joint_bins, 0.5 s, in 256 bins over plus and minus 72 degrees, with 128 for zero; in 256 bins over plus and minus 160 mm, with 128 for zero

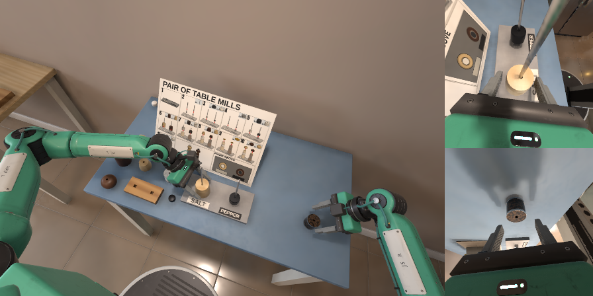R joints 65 58 -67 89 -73 88 -85, 581 -323 71, -19 47 -86, -92 -38 0, 66. L joints 64 49 -79 114 -84 49 -36, 507 71 54, 0 -71 -70, -100 0 0, 68. Torso joints 579. Base. Camera 242 -109 806, 50 21 -84, 45 -89 4

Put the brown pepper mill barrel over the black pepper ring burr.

128 128 128 128 128 128 128 154 127 136 132 129 136 131 119 157 128 128 128 128
